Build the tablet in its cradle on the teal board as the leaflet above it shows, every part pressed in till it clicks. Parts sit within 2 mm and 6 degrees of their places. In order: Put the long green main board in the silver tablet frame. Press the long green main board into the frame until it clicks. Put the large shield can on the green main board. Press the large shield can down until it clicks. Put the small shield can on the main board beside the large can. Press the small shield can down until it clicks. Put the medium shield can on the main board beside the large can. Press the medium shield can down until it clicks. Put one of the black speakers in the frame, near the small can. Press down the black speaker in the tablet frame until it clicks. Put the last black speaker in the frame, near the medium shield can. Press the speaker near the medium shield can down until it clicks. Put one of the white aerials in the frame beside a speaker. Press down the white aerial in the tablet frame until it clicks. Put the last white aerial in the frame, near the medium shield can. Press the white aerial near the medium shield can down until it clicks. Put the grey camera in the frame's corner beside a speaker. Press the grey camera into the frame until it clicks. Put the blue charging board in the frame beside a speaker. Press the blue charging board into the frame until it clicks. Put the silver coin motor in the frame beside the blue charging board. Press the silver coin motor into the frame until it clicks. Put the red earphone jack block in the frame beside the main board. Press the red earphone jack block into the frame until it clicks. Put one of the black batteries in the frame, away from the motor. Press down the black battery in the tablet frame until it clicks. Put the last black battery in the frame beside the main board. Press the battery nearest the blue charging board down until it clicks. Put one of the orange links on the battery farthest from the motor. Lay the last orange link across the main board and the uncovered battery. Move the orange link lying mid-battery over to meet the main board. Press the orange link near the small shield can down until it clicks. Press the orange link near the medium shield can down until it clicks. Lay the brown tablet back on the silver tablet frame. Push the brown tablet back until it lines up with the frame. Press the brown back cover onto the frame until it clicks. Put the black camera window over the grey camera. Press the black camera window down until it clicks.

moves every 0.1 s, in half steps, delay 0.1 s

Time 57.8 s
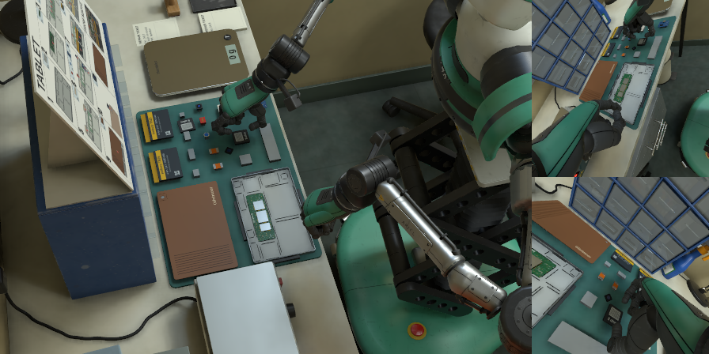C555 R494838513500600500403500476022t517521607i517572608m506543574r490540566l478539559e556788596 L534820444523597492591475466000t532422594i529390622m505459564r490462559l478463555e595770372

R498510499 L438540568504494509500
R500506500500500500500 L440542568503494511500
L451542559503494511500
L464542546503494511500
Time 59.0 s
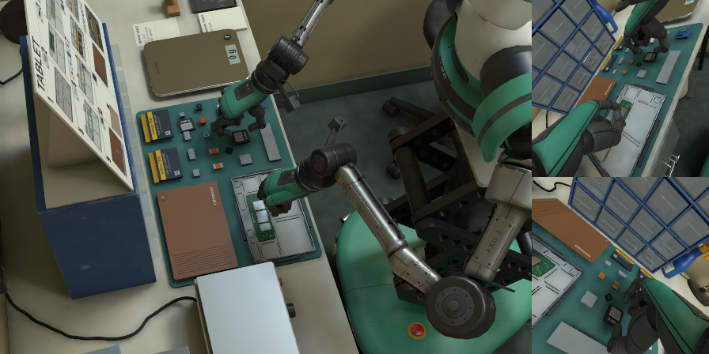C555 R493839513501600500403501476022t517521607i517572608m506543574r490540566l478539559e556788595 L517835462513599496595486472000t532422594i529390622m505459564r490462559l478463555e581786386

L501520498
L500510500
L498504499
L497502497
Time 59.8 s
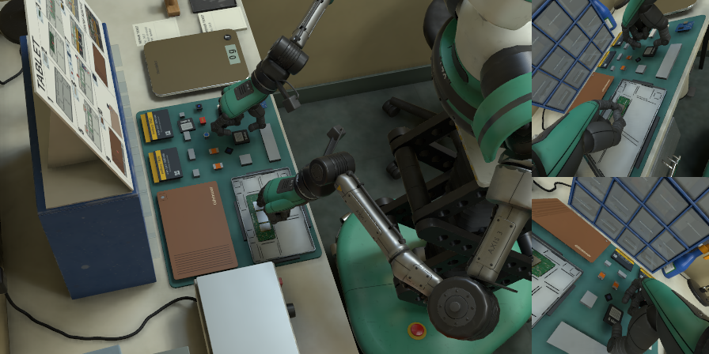C555 R493839513501600500403501476022t517521607i517572608m506543574r490540566l478539559e556788595 L517838462513599497595487471000t532422594i529391622m505459564r490462559l478463555e582786385

L501488498
L500478500
L502472501
L501478502
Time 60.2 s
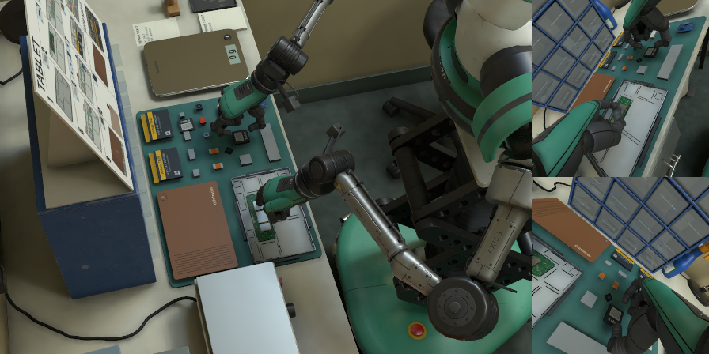C555 R493839513501600500403501476022t517521607i517572608m506543574r490540566l478539559e556788595 L517835462513599496595486472000t532422594i528390621m505459564r490462559l478463555e581785385

L502490501
hold
hold
L500504500
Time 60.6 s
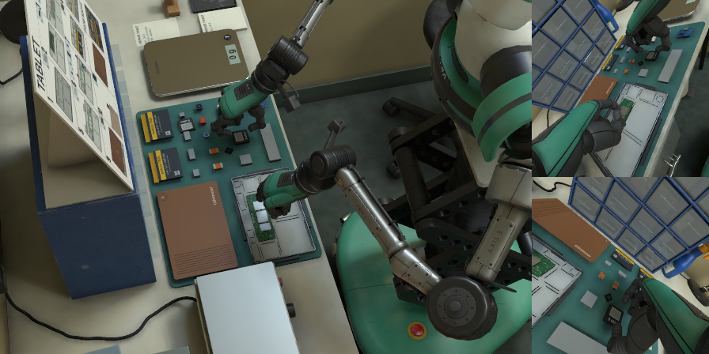C555 R493839513501600500403501476022t517521607i517572608m506543574r490540566l478539559e556788595 L517833462513599496595486472000t532422594i528390621m505459564r490462559l478463555e581785385

L502516501
L503528503
L501526502
L500516500
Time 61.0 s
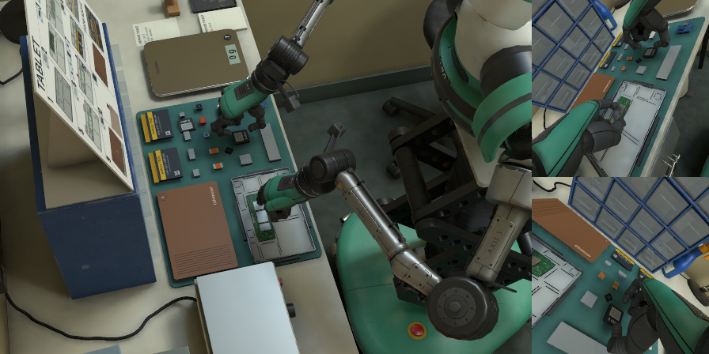C555 R493839513501600500403501476022t517521607i517572608m506543574r490540566l478539559e556788595 L517838462513599496595486472000t532422594i528390621m505459564r490462559l478463555e582787386

hold
L499502498
Li500501501
L497502497
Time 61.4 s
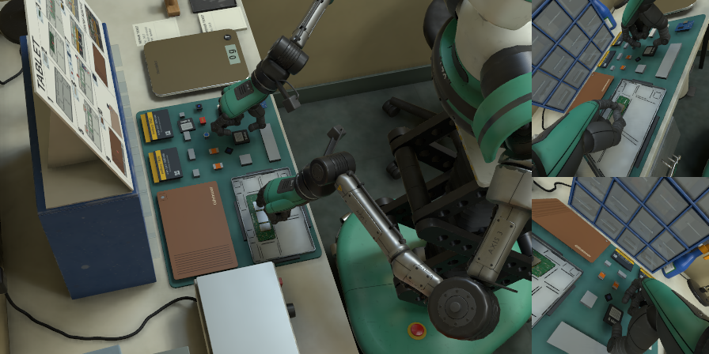C555 R493839513501600500403501476022t517521607i517572608m506543574r490540566l478539559e556788595 L517838462513599497595487472000t532422594i529390621m505459564r490462559l478463555e582787386

hold
L499502498i500499500
L499494498
L501484498
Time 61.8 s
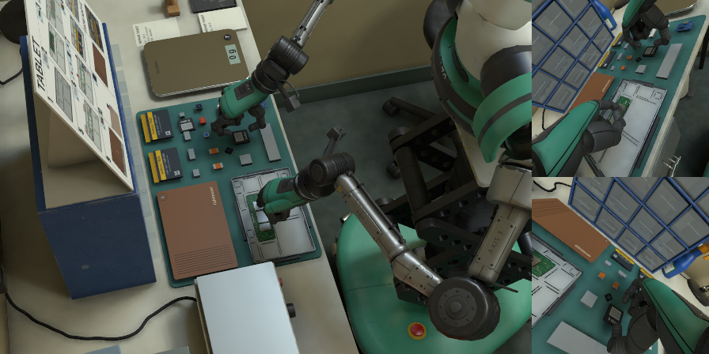C555 R493839513501600500403501476022t517521607i517572608m506543574r490540566l478539559e556788595 L517838461513599497595487472000t532422594i529390622m505459564r490462559l478463555e582786386

L500476500
L501474502
L502482501
hold
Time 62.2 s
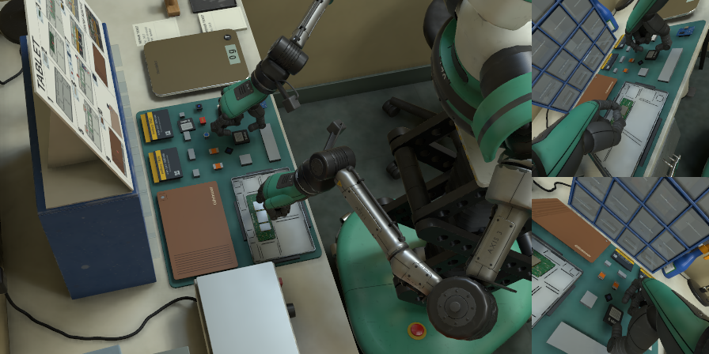C555 R493839513501600500403501476022t517521607i517572608m506543574r490540566l478539559e556788595 L517834462513599496595486472000t532422594i529390622m505459564r490462559l478463555e581785385

hold
L500500500
L503500503
L516504511
L526510518
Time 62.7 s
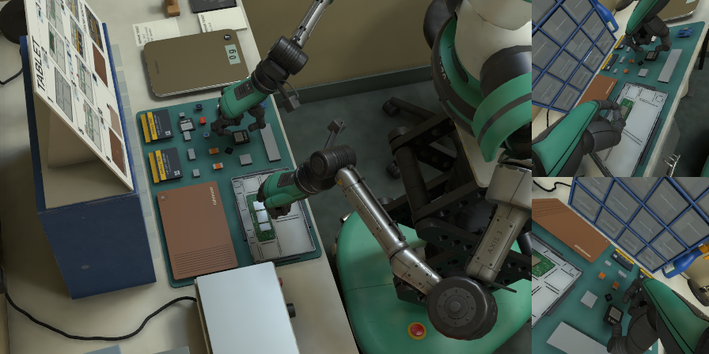C555 R493839513501600500403501476022t517521607i517572608m506543574r490540566l478539559e556788595 L518834462513599496595486472000t532422594i529390622m505459564r490462559l478463555e582786385

L521516514
L509520505
L502520501
L498516499
